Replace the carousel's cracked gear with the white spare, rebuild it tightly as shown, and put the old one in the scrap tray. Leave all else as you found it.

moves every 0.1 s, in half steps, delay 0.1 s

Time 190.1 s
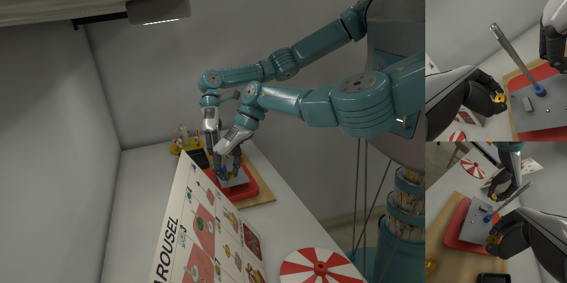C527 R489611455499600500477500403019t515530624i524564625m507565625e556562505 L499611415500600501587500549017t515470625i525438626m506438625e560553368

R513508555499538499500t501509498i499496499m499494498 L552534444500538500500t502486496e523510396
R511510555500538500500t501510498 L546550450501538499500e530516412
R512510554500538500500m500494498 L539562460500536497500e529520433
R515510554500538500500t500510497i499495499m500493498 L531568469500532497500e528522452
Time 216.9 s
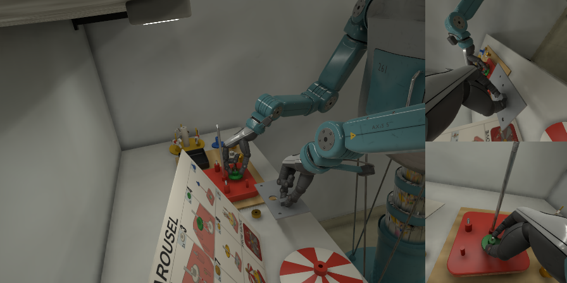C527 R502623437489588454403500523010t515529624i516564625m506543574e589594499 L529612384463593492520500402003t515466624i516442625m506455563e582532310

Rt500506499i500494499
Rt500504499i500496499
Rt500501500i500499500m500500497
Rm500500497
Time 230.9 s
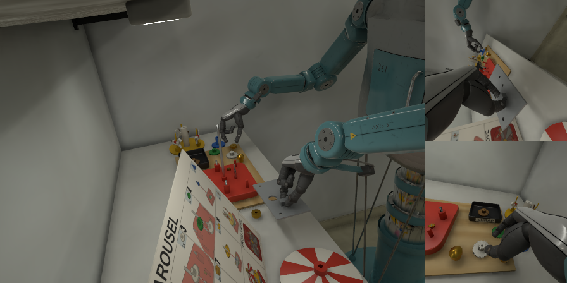C527 R503621489489588455403499523013t515527624i515566625m507543574e600584532 L529612384463593492520500402003t516466624i516441625m506455563e582532310

hold
R499514493
R497528486
R497536480
R497538480
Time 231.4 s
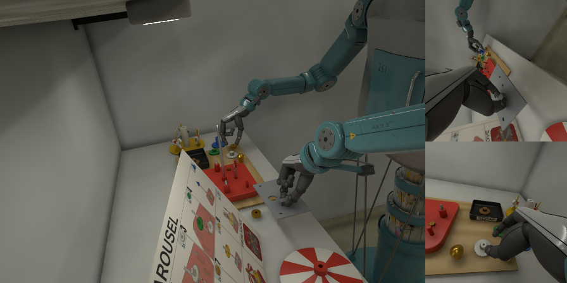C527 R503624488489588454403500523013t515527624i515566625m507543574e600585531 L529612384463593492520500402003t516466624i516441625m506455563e582532310

R497532483 Lt500493498
R498524487
R499514493
hold
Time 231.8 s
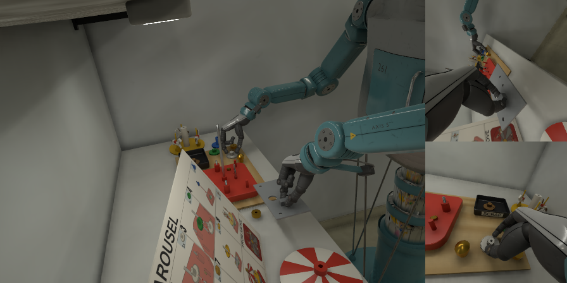C527 R502630484489588454403500523013t515527624i515566625m507543574e600588527 L529612384463593492520500402003t516466624i516441625m506455563e582532310

Rt500502500i501497500
Rt500506499i501493499m500500498
Rm500500497
R503502500t500504499m500500497
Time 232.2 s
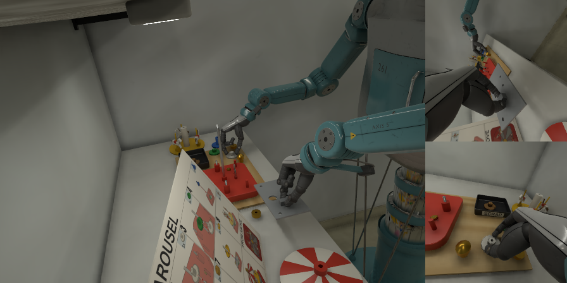C527 R502631484489588454403500523012t516528624i515566626m507543574e599588526 L529612384463593492520500402003t515466624i516441625m506455563e582532310

R501500501t499505499i500495499m500500497
Rt500505499i501495499m500500497
Rt500504499i501497499m500500497
Rt500501500i500499500m500500497
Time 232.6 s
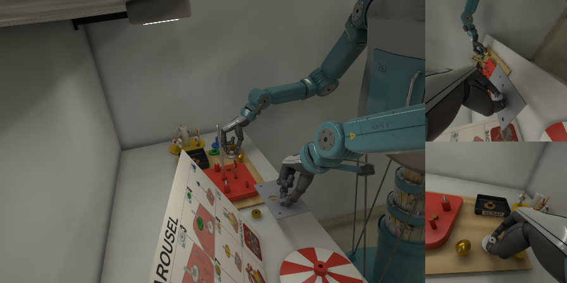C527 R502631484489588454403500523003t516533623i516559624m507543569e600588526 L529613384463593492520500402003t515466624i516441625m506455563e582532310

R500496500m500501498
R500484500
R500466500t500502500i500498499
R500444500
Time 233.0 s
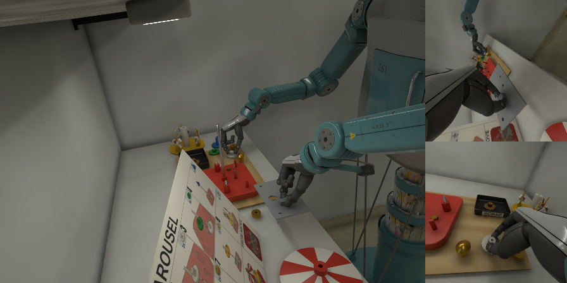C527 R502630484489588454403500523004t516533623i516560625m507544566e600588527 L529612384463593492520500402003t515466624i516441625m506455563e582532310

R500428494499500499500m500500501
R498426470i500498500
R499438441
R500464414
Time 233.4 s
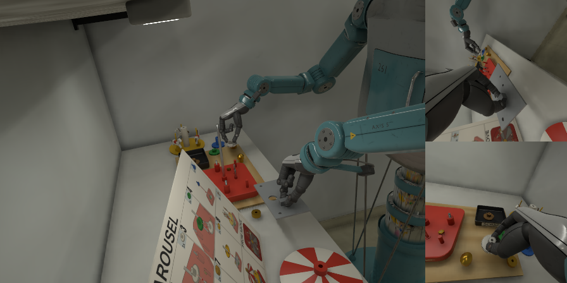C527 R502616482489588454403500523004t516533624i516560624m507544567e597586528 L529612384463593492520500402003t515466624i516441625m506455563e582532310

R502488398t500503499i500497499e468518441
R500500391e468520432
R502500392e472518428
R502504404e478516431
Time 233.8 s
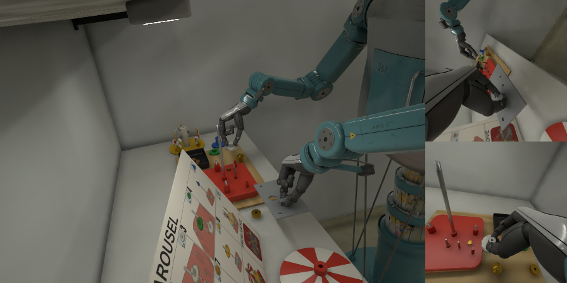C527 R502612461490588454403501523004t516533624i516559625m507544567e590589517 L529612384463593492520500402003t515466624i516441625m506455563e582532310

R502508421e484510442
R501514453
R501518482
R500514497
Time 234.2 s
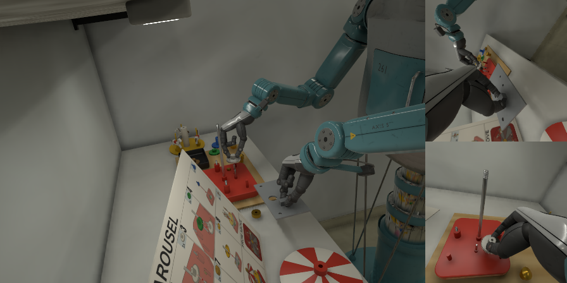C527 R502613445490588454403500523003t516533623i516560625m507544567e587592505 L529612384463593492520500402003t515466624i516441625m506455563e582532310

R500506500
hold
hold
hold
R501504501
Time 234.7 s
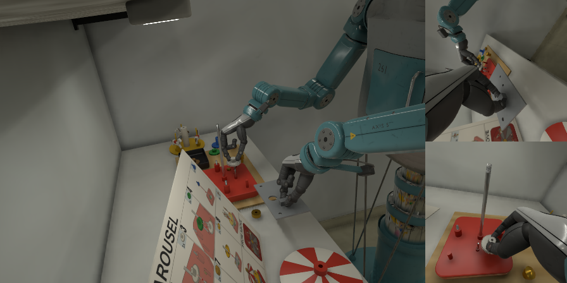C527 R502615445489588454403500523003t516533623i516560625m507544567e588592505 L529612384463593492520500402003t515466624i516441625m506455563e582532310

R500510500
R500512500
R500510500
R500510500
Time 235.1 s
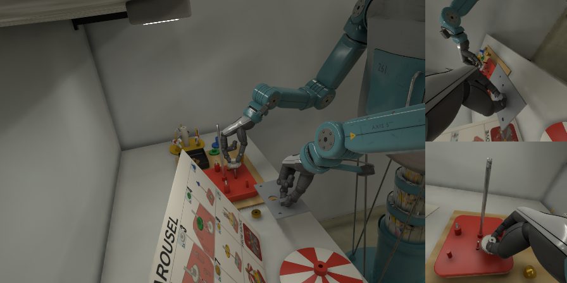C527 R502617445490588454403501523003t516533623i516560625m507544567e588593505 L529612384463593492520500402003t515466624i516441625m506455563e582532310

R500512500
R500512500
R500510500
R500510500
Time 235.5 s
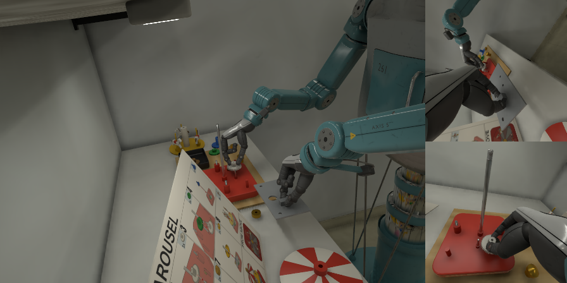C527 R502619445490588454403500523003t516533623i516560625m507544567e589593504 L529612384463593492520500402003t515466624i516441625m506455563e582532310

R500510500
R500512500
R500512500
R500512500
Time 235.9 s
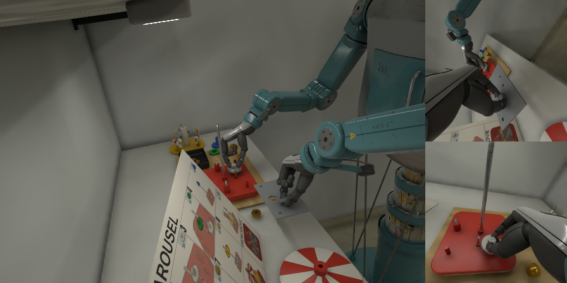C527 R502621445489588454403500523004t516533623i516559625m507544567e589593504 L529612384463593492520500402003t515466624i516441625m506455563e582532310

R500510500
R500510500
R500510500
R500508500
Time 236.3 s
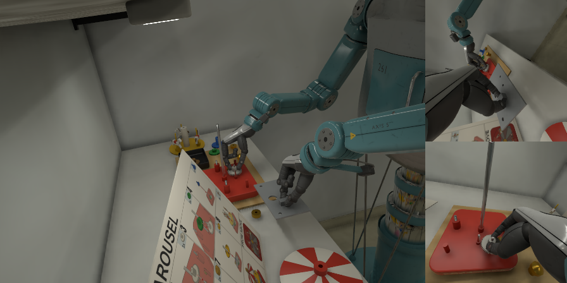C527 R502624445490588454403501523004t516533623i516559625m507544567e590594504 L529612384463593492520500402003t515466624i516441625m506455563e582532310

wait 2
Rt500502500i500498500
Rt500501500i500499500
Rt500499500i500501500
Rt500498500
Rt500498500i500502500
Rt500497500i500503500
hold
Ri500503500
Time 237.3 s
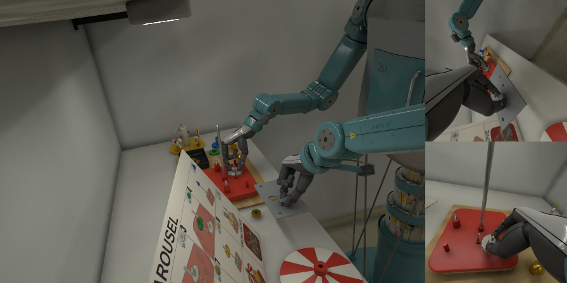C527 R502624445489588454403500523007t516531624i516562625m507544567e590594504 L529612384463593492520500402003t515466624i516441625m506455563e582532310

R501498501t500498500
R503484508i499502500
R503468520m500500502 Lt502494498
R502458533500502500500i499501500m500499503
R501460548t499499501i500501501m499499505
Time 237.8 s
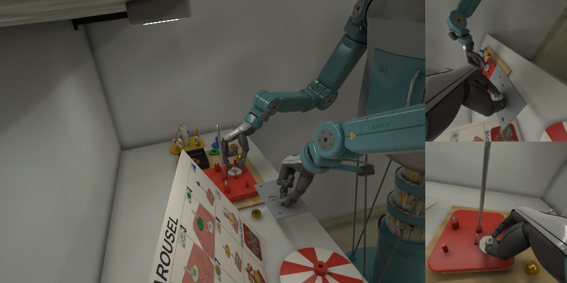C527 R503621447489588454403500523010t516529624i515564625m507544567e590593506 L529612384463593492520500402003t516466624i516441625m506455563e582532310

R494478575500502500500i500501501m499500505
R486496598500504500500m500500502e511480564
R480506606500506500500m500500502e511476566
R476510608500506500500
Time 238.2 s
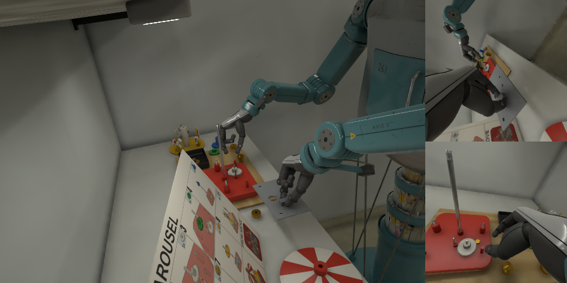C527 R501616462488588454403500525012t515528624i515566626m506543573e592590516 L529612384463593492520500402003t516466624i516441625m506455563e582532310

R469512606500506500500
R463512604m500501501
R459514597501504501500
R457514587501506501500
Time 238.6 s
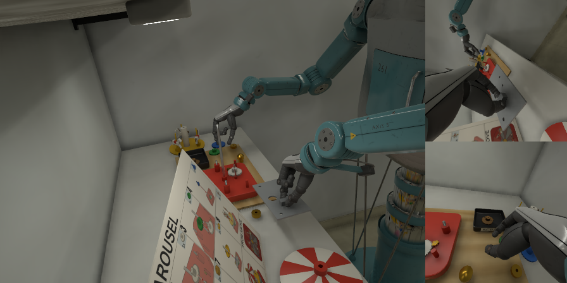C527 R495618484487588455404500529012t515528625i515566626m506543574e592585527 L529612384463593492520500402003t516466624i516441625m506455563e582532310

R465510567
R476506544
R490504521501502499500
R497502506
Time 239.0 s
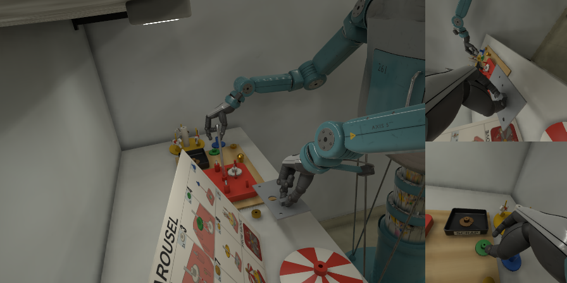C527 R488621498485588455405500531012t515528625i515566626m506544574e589581530 L529612384463593492520500402003t516466624i516441625m506455563e582532310

hold
hold
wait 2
R501502499
hold
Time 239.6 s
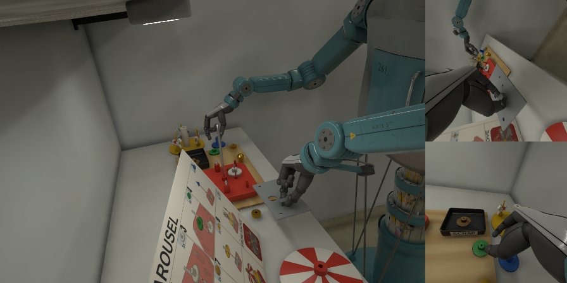C527 R487621500485589456405500532012t515528625i515566626m506544574e589581530 L529612384463593492520500402003t516466624i516441625m506455563e582532310

Lt500494498i501507498
hold
hold
R499512493
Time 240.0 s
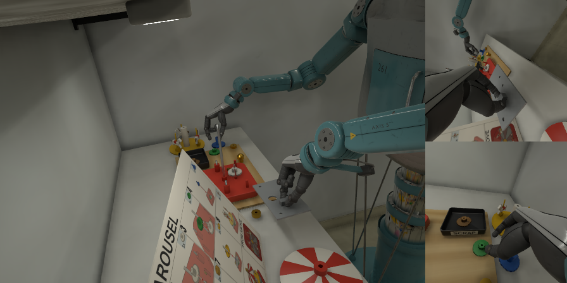C527 R487621499485589456405500532012t515528625i515566626m506544574e589581529 L529612384463593492520500402003t516466623i516441625m506455563e582532310

R497526486499500501500
R494534480
R494538480
R494532483
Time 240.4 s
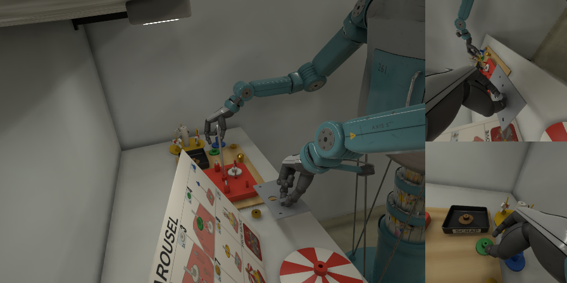C527 R487626497485588455405500532012t515528625i515566626m506544574e589583527 L529612384463593492520500402003t516466623i516441625m506455562e582532310

R496524487
R499512493
hold
hold
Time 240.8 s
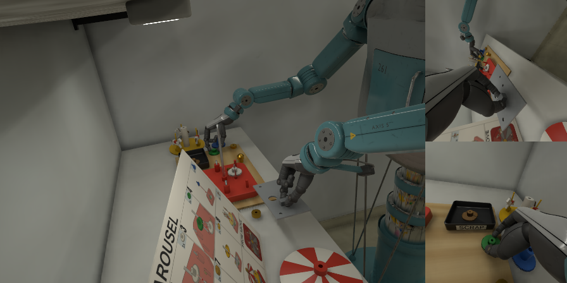C527 R486631494485588455405500532012t515528625i515566626m506544574e588584524 L529612384463593492520500402003t516466623i516441625m506455562e582532310

Rt500506500i500494500
hold
R500502500t500501500i500493500
Rt500504499i500496499
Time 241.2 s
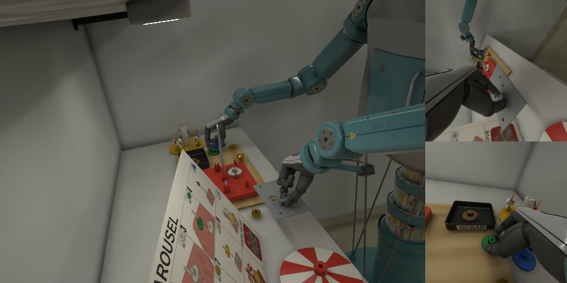C527 R486631494485588455405500532009t515530625i515562626m506544574e588584524 L529612384463593492520500402003t516466623i516441625m506455562e582532310

Rt500508498i501493498m500500498
Rt501512496i502490496m500500497
Rt501513496i502490496m500500497
Rm500500497
Rm500500497
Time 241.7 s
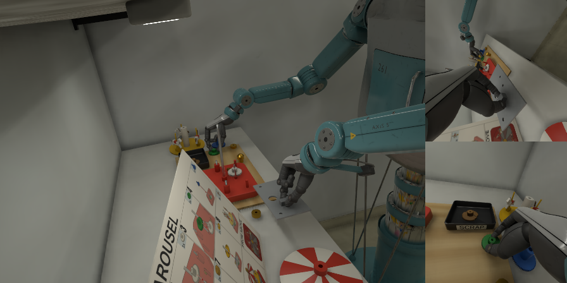C527 R486631494485588455405500532008t515529625i516560625m506544571e588584524 L529612384463593492520500402003t516466623i516441625m506455562e582532310

Rm500500497
R500492500
R500476500m500500497
R503462489500498500500t501506499i500496499m500500497
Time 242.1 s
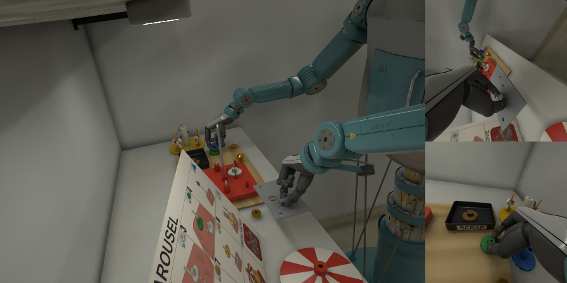C527 R486630494485588455405500532004t515532624i516558624m507544568e588584524 L529613384463593492520500402003t516466623i516441625m506455562e582532310

R509456465t501502500i500498500m500500497
R519454438500496500500
R524456415500496500500t500502499m499500500
R527460404500496500500t500504499i500496499m500500501
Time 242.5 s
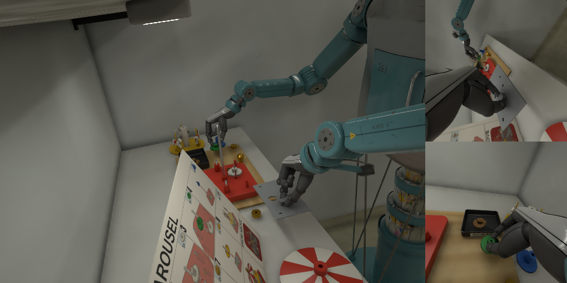C527 R489620485486588455405500530004t515532624i516559625m507544565e588584524 L529612384463593492520500402003t516466623i516441625m506455562e582532310

R529462402500496500500
R529462402500494500500t500505499i500495499
R530464401500494500500t500506499i501494498e485510461
R530474398500494500500t500504499i500496499
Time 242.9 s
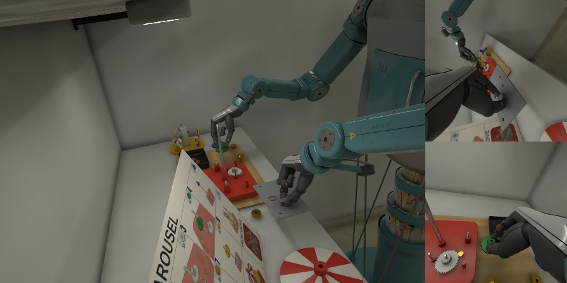C527 R494613467487588455404500527004t515533624i516558625m507544566e587588516 L529612384463593492520500402003t516466623i516441625m506455562e582532310

R528490396t501505499i501495498
R529504402499496499500t501504499i501497499
R526516416499496499500
R518522442500496500500
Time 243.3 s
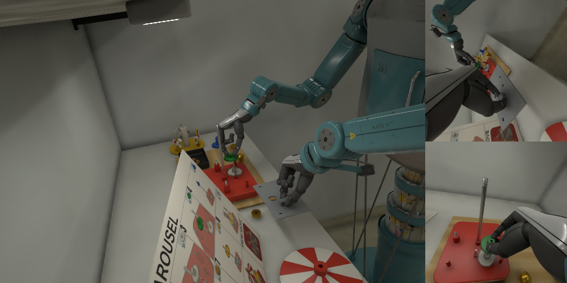C527 R501611443489588454403500524004t515533624i516558625m507544566e585591504 L529612384463593492520500402003t516466623i516441625m506455562e582532310

R508524472t500504499
R503520491
hold
hold
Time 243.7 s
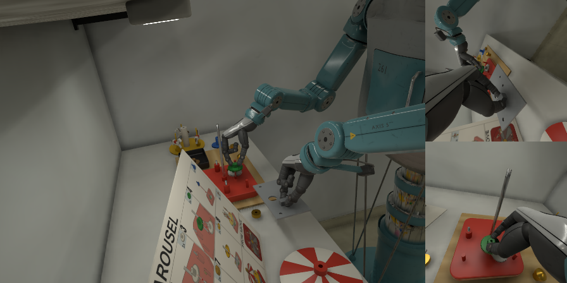C527 R503615437489588455403500523004t515533624i516558625m507544566e586593499 L529612384463593492520500402003t516466623i516441625m506455562e582532310

hold
hold
hold
R499498501
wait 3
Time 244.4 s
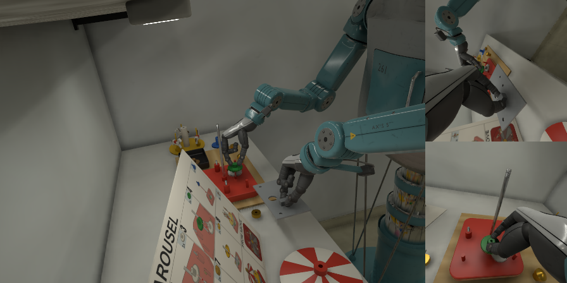C527 R502615437489588454403500523004t515533624i516558625m507544566e586593499 L529612384463593492520500402003t516466623i516441625m506455562e582532310

R499502501
R499506501
R499510501
R499512501
R500510500
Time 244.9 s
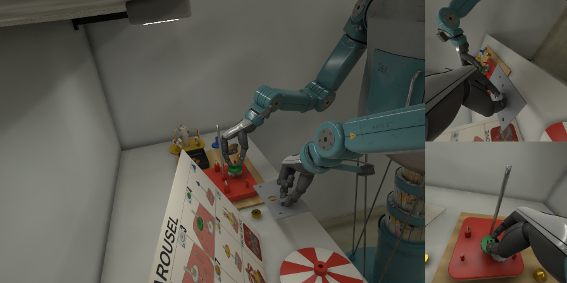C527 R502616438489588454403500523004t515533624i516558625m507544566e586593500 L529612384463593492520500402003t516466623i516441625m506455562e582532310

R500510500
R500512500
R500512500
R500510500
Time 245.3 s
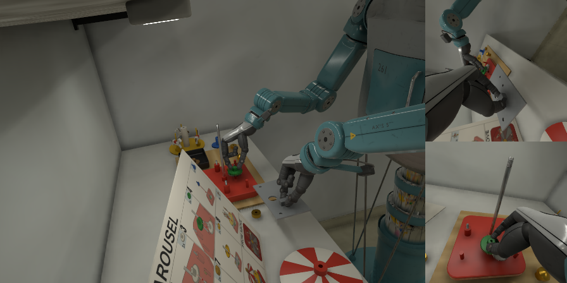C527 R502618438489588454403500523004t515533624i516558625m507544566e587593499 L529612384463593492520500402003t516466623i516441625m506455562e582532310

R500510500
R500512500
R500512500
R500510500
